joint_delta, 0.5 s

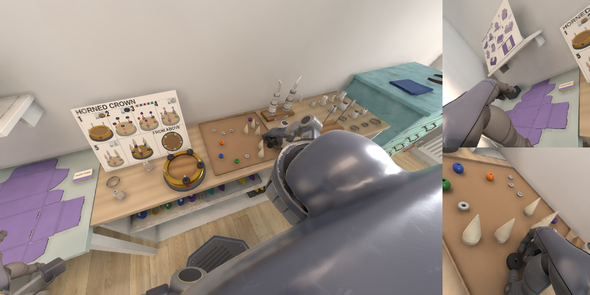R joints 94 39 -43 67 61 -85 -61, 341 -565 6, -2 11 -99, 99 17 0, 21, tips 17 21 106, 17 72 108, 6 44 74, -10 40 66, -21 39 60. L joints -81 29 126 141 22 -66 -44, 400 329 202, 54 17 -83, -79 -24 -56, 96, tips 15 12 123, 21 -106 124, 4 -106 125, -13 -107 122, -28 -104 102. Torso joints 560. Base. Head -37 52. Camera 92 -47 635, 50 -37 -78, -60 -80 0

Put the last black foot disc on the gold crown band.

R499497500495498506495495t500502499i500495499m500500500r500500500l499500500 B500500500
